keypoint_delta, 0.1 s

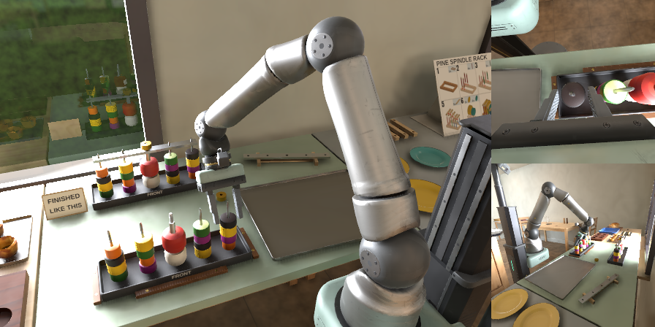R -39 608 721, 19 86 -47, -93 0 -36, 49. Base. Camera 718, 0 53 85, 100 -1 0

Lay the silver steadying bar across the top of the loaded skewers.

R498492504
